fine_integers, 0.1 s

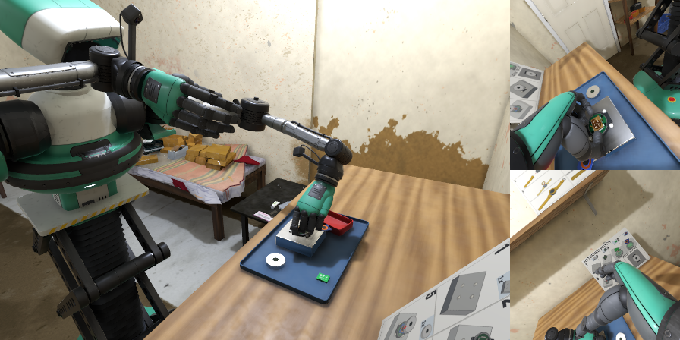R 450 116 399, 43 83 -35, 88 -48 -6, 96, tips 15 -12 123, 21 106 124, 4 106 125, -13 107 122, -28 104 102. L 485 328 38, -14 -1 -99, -11 99 1, 20, tips 17 -22 107, 17 -72 108, 6 -43 74, -10 -40 66, -21 -39 60. Base. Camera 851 -250 502, -62 68 -39, 75 66 -3
44988,11581,39905,-18878,-10671,-12579,9600,1493,-1203,12307,2112,10563,12425,394,10631,12533,-1255,10666,12163,-2815,10435,10224,48495,32828,3775,1685,-29931,1,2017,1662,-2228,10660,1659,-7151,10820,615,-4340,7394,-954,-3996,6597,-2093,-3944,5986,0,0,0

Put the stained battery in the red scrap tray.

44963,11593,39901,-18875,-10672,-12581,9600,1492,-1200,12307,2112,10562,12425,393,10631,12533,-1256,10666,12164,-2815,10434,10224,48499,32845,3786,1696,-29935,0,1513,1712,-2628,10660,1709,-6701,10820,616,-4348,7367,-956,-3997,6594,-2074,-3944,6002,10,5,0
